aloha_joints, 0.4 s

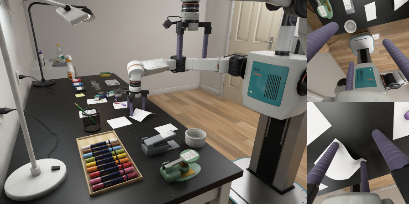R joints 87 53 96 80 45 114 -31, 692 -390 15, 3 -8 -100, 35 -93 9, 90. L joints 153 -9 32 60 31 -114 70, 590 -39 373, 0 0 -100, 0 -100 0, 116. Torso joints 545. Camera 1068 628 488, -41 -84 -36, -90 44 0
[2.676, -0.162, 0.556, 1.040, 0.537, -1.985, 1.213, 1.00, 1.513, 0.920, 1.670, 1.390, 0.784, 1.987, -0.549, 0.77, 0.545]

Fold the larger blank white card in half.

[2.673, -0.163, 0.556, 1.033, 0.540, -1.991, 1.216, 1.00, 1.507, 0.920, 1.663, 1.408, 0.771, 1.981, -0.521, 0.66, 0.545]
